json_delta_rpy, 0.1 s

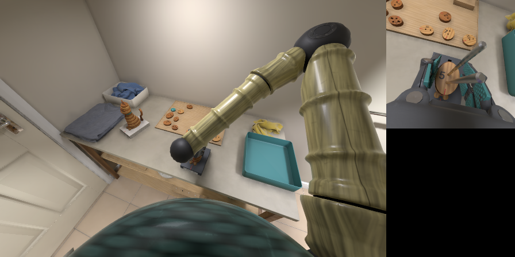R 520 11 104, 60 -21 -77, -33 -94 0, 52. Base. Head 4 46. Camera 130 5 657, 69 5 -72, 7 -100 0

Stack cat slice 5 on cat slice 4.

{"arm": {"position": {"x": 0.0, "y": -0.1, "z": -0.5}, "grip": 0.63}}
